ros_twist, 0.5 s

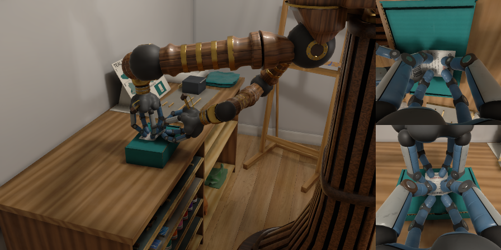R 625 13 114, 91 3 -42, -27 -71 -64, 22, tips 0 -19 178, 20 0 179, 0 22 179, -23 1 179. L 696 21 95, -10 -1 -100, 66 75 -7, 31, tips 0 22 179, 29 0 182, 0 -29 182, -23 0 179. Base. Camera 46 1281 803, 32 -84 -43, -94 -35 0

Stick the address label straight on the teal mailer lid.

right_twist: {linear: {x: -0.074, y: -0.019, z: 0.010}, angular: {x: -0.02, y: 0.18, z: 0.01}}
right_gripper: {position: 0.020}
right_thumb: {thumb_x: 0.000, thumb_y: 0.000, thumb_z: 0.000}
right_index: {index_x: 0.000, index_y: 0.000, index_z: 0.000}
right_middle: {middle_x: -0.001, middle_y: -0.005, middle_z: 0.001}
right_ring: {ring_x: 0.003, ring_y: -0.001, ring_z: 0.000}
left_twist: {linear: {x: 0.000, y: 0.000, z: 0.000}, angular: {x: 0.00, y: 0.00, z: 0.00}}
left_gripper: {position: 0.035}
left_thumb: {thumb_x: 0.000, thumb_y: 0.000, thumb_z: 0.000}
left_index: {index_x: -0.014, index_y: 0.002, index_z: -0.005}
left_middle: {middle_x: 0.000, middle_y: 0.012, middle_z: -0.004}
left_ring: {ring_x: 0.000, ring_y: 0.000, ring_z: 0.000}
cmd_vel: {linear: {x: 0.000, y: 0.000}, angular: {z: 0.000}}
